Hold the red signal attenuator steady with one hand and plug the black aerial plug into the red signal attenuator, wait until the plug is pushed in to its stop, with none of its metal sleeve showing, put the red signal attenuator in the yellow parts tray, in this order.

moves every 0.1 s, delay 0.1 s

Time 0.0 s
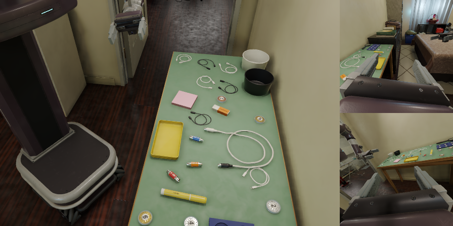C544 R382618375594507534532522408094e327545356 L465609453497512401402520505094e479535516

hold
L500499500 B503502500
B512505500
R501499500 B524511500
B536516500
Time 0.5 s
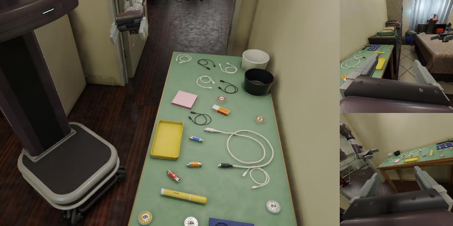C544 R386617374594506534532521408094e332545354 L469608452497511401402520505094e484535514

B546520500
B553523500
R501500500 B556526500
B558526500
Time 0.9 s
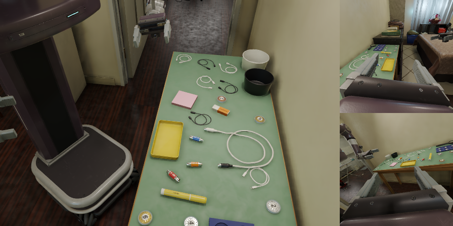C544 R410618368594507534532522408094e355545349 L493608446497512401402520505094e507535509

B557525500
B552523500
B546521500
B536516500
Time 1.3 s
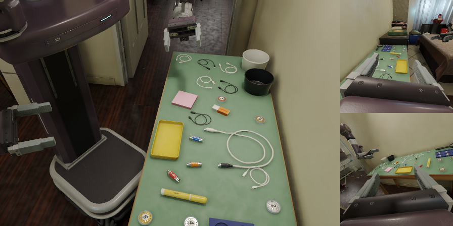C544 R434618362594507535532522408094e379545343 L518609440497512401402519505094e530535503

B525511500
B512505500
L496498501
hold
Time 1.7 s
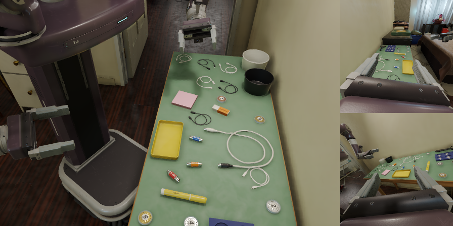C544 R441617360594507535532522408094e386545341 L524609439497511401402520505094e538535502

hold
hold
hold
hold
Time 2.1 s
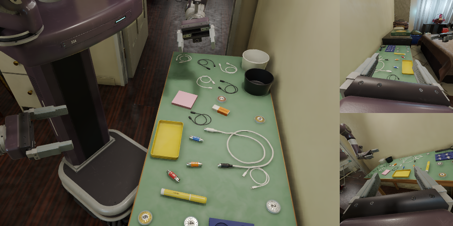C544 R441618360594507535532522408094e386545341 L524609438497512401402520505094e538535501

hold
R500500500502501500500 L499500500501500499500
R502500500505503501500 L500501498501501498500
R504500499509505502500 L501502496503501497500
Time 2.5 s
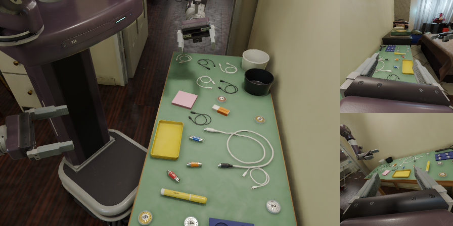C544 R441618360594506533531525408094e386545341 L524609438497512401402521506094e538535501

R505501499512508502497 L502503495504502496496
R506502499514509502500 L502504493506503494500
R506502499516510503497 L503505491507503493500
R507502498517510503500 L503506490508503492500
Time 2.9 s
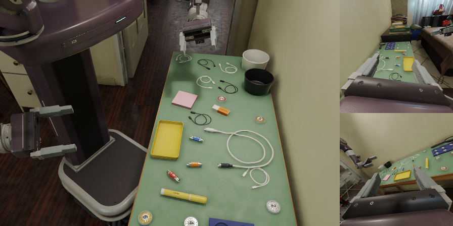C544 R444618359597504522518545412090e384548342 L525611435495521402405528511090e539532495

R507502499516510503500 L503506490508504492496
R507502499516510503500 L504506490508504492500
R506502499517510504497 L504506490509503491497
R506503499517510504500 L504506490509503491500
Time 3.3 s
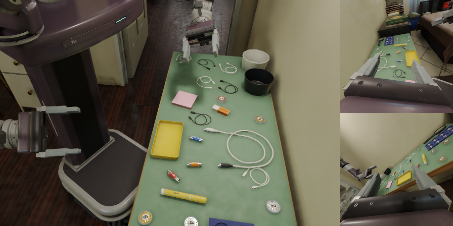C544 R447620359600505509503566425087e384549343 L527614430493533406410538520083e539527487

R507503499517509504500 L503506490508504492500
R508504499517507504500 L504506490508504492500
R508504500517506504497 L504506491509504491496
R508504501518506505500 L504506491509503491500
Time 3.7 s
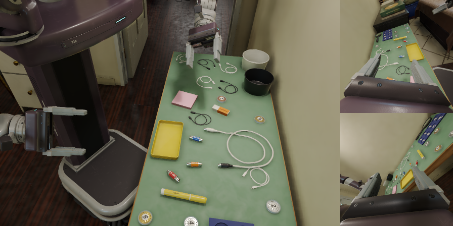C544 R451622358600510499491583444084e386549342 L529617426492546411417546531079e539522478

R507503501518507505500 L504506490508503491500
R507504500518507505500 L505506490508504491500
R508505500517506505496 L505506491508504492495
R509505501517505506500 L504506491508503492500
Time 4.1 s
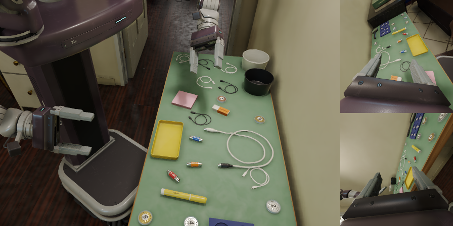C544 R454624358598518494481593470080e390548341 L531619421494557418425552541074e537518469

R509505502517505507497 L504506491509503491500
R510505502517504508500 L504505491509504491500
R510505501517504509500 L505505491508504492496
R510506502516505509500 L505505491508504492500
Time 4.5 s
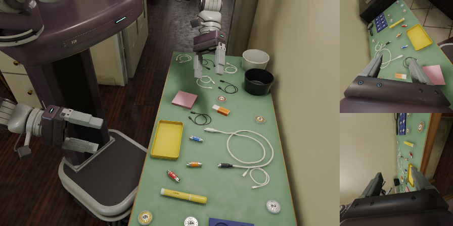C544 R459626358595532494468595496077e400543339 L533622416498567426434555551070e534515460

R511506502516505509495 L505505491508503491497
R511506502516505509500 L505505491508503491500
R512507502515506510497 L505505491509504491500
R512507503514507510500 L505505491509504491500
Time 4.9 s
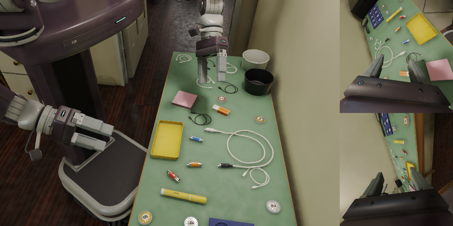C544 R464630359589546496456587521069e413538338 L536625412503576435444556561067e531513451

R513506503514508510497 L504505491508504491496
R513506502514509510500 L505505491508503492500
R514507502513510509497 L505504492509503492500
R514507502512512509500 L505504492509504491500
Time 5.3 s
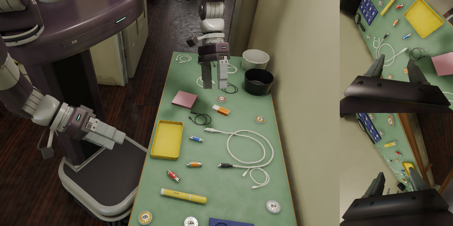C544 R469633360581559496449573545063e430533342 L538627408510582444454554571063e526511443

R514507502512513508497 L505505491508504491495
R514506502511514507500 L506505490508504491500
R514506501510515506497 L505504491508503491500
R513506501510516505500 L505504491508503491500
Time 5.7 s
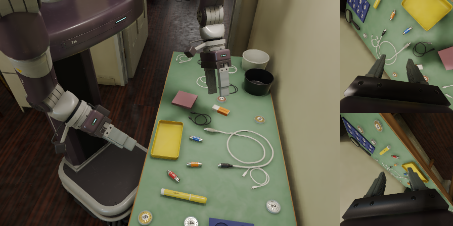C544 R476636360572569491453558566057e445530349 L540630404518587454465550579058e521512436

R513506501510516505497 L506504491508504491496
R513506502509517503500 L505504491509504492500
R514505501508518502497 L505503491509504492497
R513505501507518501500 L505503490508504491500
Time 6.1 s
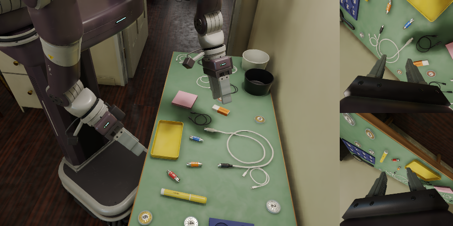C544 R481639360565574483470546584051e456529359 L543632399527589464476543587051e517513430

R512504501507517500500 L505504490508503491500
R512504501507518499500 L505504491508503491500
R511504500507518498495 L506503490508504491496
R511504501507518498500 L506503490508504491500
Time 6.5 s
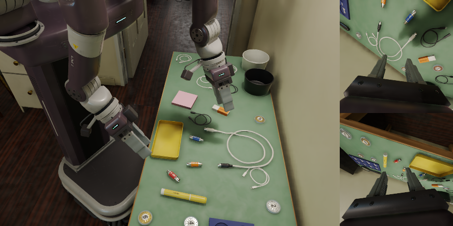C544 R487642360560576474494536593046e464530368 L546634395537589472486535593047e512516423

R511504501507518497500 L505504491508504491497
R510504500507518496500 L506504491508504491500
R510504499506518496496 L507505491508504491500
R510506498506517495500 L507506492508503491500
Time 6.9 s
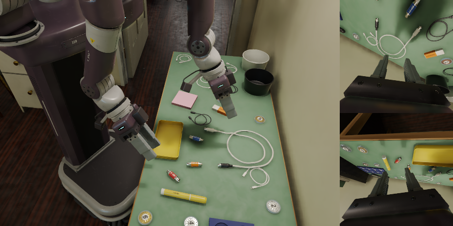C544 R492644359556575466521526594042e469532375 L549636391547586481495524597044e509520417

R509508498506517494500 L508507492508503491496
R509507497506517493500 L509509493508504491500
R508508497506517493496 L510509493508504491500
R508508497506517494500 L509509494508504492500
